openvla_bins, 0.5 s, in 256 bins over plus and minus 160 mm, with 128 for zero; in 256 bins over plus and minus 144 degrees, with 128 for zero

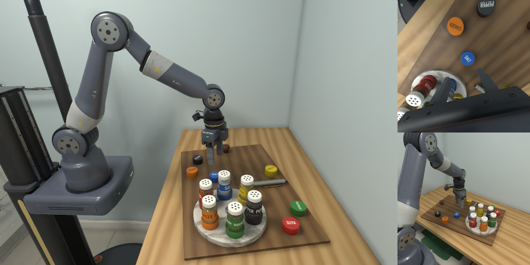R 61 87 805, 7 90 42, 46 -40 79, 61. Base. Camera 556, -6 -90 -43

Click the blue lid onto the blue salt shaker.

128 161 160 128 128 128 142 128 128 128
